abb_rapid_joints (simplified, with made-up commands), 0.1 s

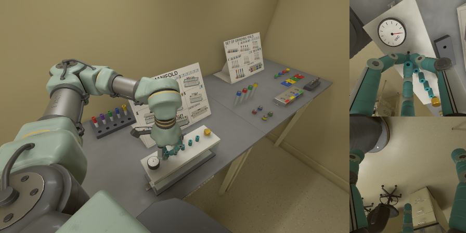R joints 163 67 -128 102 -122 152 -129, 333 -431 441, 0 0 -100, 14 -99 0, 142, tips 0 -84 145, 73 42 146, -72 42 146. L joints 88 60 -88 140 -127 111 117, 331 250 156, 0 1 -100, 29 96 1, 10, tips 0 13 146, 10 -6 146, -12 -6 146. Torso joints 420. Base. Head 35 42. Camera 92 47 612, 60 43 -68, 58 -82 0
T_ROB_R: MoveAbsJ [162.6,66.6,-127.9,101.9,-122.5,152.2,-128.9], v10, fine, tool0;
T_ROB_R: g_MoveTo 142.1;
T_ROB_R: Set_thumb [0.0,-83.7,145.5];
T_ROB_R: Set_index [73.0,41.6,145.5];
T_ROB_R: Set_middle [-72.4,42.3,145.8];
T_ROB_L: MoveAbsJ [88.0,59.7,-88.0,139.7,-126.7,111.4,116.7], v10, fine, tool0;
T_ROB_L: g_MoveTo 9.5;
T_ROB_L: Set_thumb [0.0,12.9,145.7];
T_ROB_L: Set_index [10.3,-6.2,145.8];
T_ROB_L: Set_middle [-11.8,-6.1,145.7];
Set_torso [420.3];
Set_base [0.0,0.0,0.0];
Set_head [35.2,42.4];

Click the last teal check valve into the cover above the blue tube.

T_ROB_R: Set_thumb [0.0,-83.8,145.4];
T_ROB_R: Set_index [73.1,41.6,145.4];
T_ROB_R: Set_middle [-72.4,41.5,145.8];
T_ROB_L: MoveAbsJ [86.9,59.8,-88.5,139.6,-127.9,110.6,117.1], v50, fine, tool0;
T_ROB_L: g_MoveTo 0.0;
T_ROB_L: Set_thumb [0.0,3.5,141.4];
T_ROB_L: Set_index [-1.3,0.3,138.9];
T_ROB_L: Set_middle [-1.4,1.3,139.6];
Set_base [0.2,0.0,0.0];
Set_head [35.3,42.4];
